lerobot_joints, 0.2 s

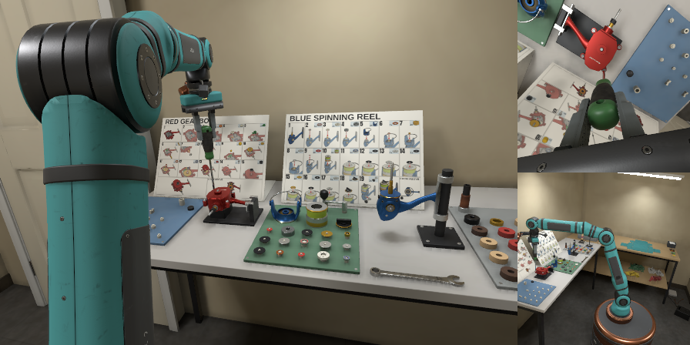R joints -17 17 74 0 89 -30, 797 224 240, 0 -1 -100, -73 68 -1, 31. Base. Camera -18 -216 430, 89 31 -33, 31 -95 -7
{"j1.pos": -17.0, "j2.pos": 16.9, "j3.pos": 73.6, "j4.pos": -0.5, "j5.pos": 89.1, "j6.pos": -30.2, "grip.pos": 28, "forward.pos": 0.0, "left.pos": 0.0, "turn_left.pos": 0.0}

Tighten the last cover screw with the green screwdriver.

{"j1.pos": -16.8, "j2.pos": 17.0, "j3.pos": 73.4, "j4.pos": -0.1, "j5.pos": 89.4, "j6.pos": -67.0, "grip.pos": 0, "forward.pos": 0.0, "left.pos": 0.0, "turn_left.pos": 0.0}
